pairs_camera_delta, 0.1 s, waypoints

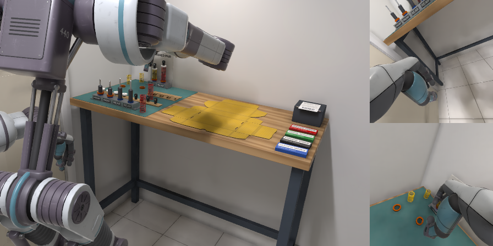R -210 -286 1741, -25 90 37, -3 -39 92, 24, tips 24 27 133, 25 89 136, 8 54 93. L -478 163 1279, -6 93 37, -19 35 -92, 20, tips 22 -38 153, 30 -78 154, 6 -78 154. Base. Camera 1333, 6 -93 -36

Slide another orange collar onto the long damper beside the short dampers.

R: position x=-18 y=+51 z=+20 rotation rx=+0.1 ry=+0.2 rz=+0.0 grip=-1 thumb thumb_x=+0 thumb_y=+0 thumb_z=+0 index index_x=+0 index_y=+0 index_z=+0 middle middle_x=+0 middle_y=+0 middle_z=+0 | L: position x=+0 y=+0 z=-1 rotation rx=+0.2 ry=+0.1 rz=-0.1 grip=+1 thumb thumb_x=+0 thumb_y=+0 thumb_z=+0 index index_x=+0 index_y=-1 index_z=+0 middle middle_x=+0 middle_y=+0 middle_z=+0 | base forward=+0 left=+0 turn_left=+0.0
